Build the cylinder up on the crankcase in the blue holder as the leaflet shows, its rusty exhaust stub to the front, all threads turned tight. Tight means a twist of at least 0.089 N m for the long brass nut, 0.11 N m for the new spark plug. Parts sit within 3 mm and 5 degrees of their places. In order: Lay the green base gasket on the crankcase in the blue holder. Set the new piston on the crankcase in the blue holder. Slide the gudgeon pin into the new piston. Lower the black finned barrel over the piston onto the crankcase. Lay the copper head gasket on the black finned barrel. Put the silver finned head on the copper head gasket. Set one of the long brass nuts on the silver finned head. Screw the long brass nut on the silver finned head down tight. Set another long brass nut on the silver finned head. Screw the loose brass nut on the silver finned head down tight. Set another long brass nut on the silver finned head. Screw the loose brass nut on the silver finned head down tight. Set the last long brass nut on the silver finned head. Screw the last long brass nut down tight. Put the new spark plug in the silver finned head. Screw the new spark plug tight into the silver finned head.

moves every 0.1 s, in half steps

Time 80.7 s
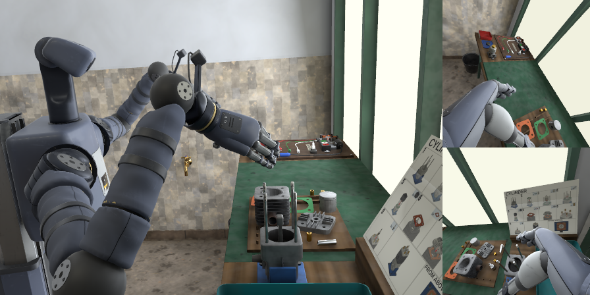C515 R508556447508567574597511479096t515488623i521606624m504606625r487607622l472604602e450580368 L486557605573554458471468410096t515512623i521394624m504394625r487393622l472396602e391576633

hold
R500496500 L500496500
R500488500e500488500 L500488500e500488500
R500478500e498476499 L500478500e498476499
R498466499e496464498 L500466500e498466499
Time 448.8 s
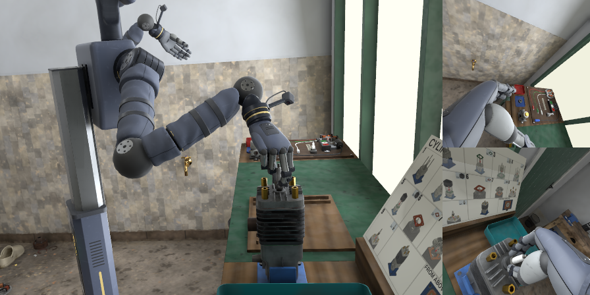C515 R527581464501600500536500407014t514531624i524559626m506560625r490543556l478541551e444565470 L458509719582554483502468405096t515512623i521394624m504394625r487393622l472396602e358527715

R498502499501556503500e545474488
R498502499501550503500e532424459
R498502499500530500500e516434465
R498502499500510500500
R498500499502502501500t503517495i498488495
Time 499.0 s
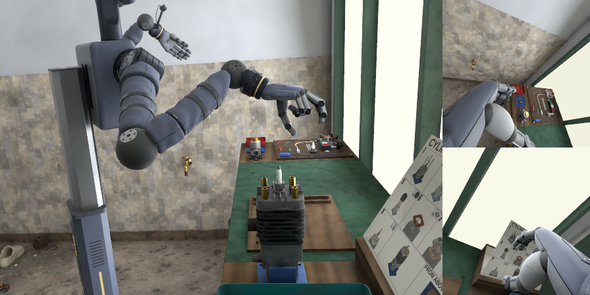C515 R549557494540591488586458473060t515509624i524584625m506585625r490540566l479539559e447559467 L458509719582554483502468405096t515512623i521394624m504394625r487393622l472396602e358527715

hold
hold
hold
hold
hold
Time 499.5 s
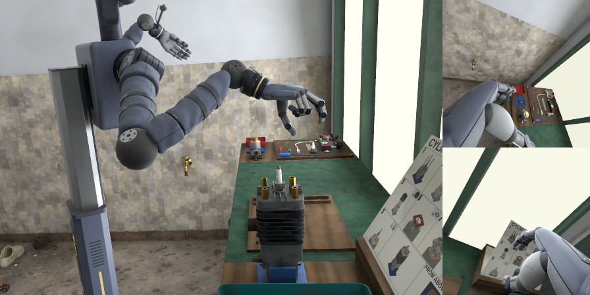C515 R549557494540591488586458473060t515509624i524584625m506585625r490540566l479539559e447559467 L458509719582554483502468405096t515512623i521394624m504394625r487393622l472396602e358527715

done
